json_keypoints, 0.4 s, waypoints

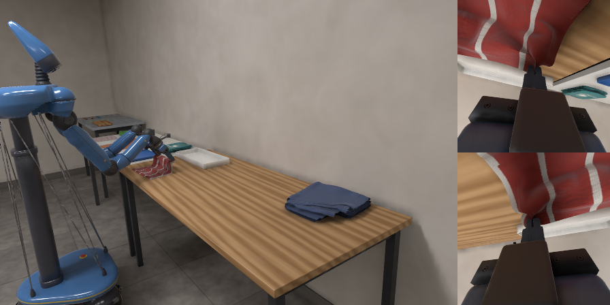R 678 -112 94, 59 -4 -80, 8 100 0, 1. L 660 93 96, 57 4 -82, -15 99 -6, 2. Base. Camera -124 -2041 628, 53 81 -24, 83 -56 -5
{"right": {"points": [607.3, -107.0, 190.6, 677.5, -122.8, 94.0, 679.1, -101.5, 94.0]}, "left": {"points": [591.6, 88.4, 194.4, 658.2, 104.1, 95.2, 661.6, 82.2, 96.5]}, "base": [0.0, 0.0, 0.000]}

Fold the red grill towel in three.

{"right": {"points": [573.0, -106.8, 186.7, 655.2, -123.6, 100.4, 656.8, -102.8, 100.3]}, "left": {"points": [554.4, 85.6, 189.8, 633.7, 101.0, 100.5, 636.6, 81.2, 101.9]}, "base": [0.1, -0.1, 0.000]}
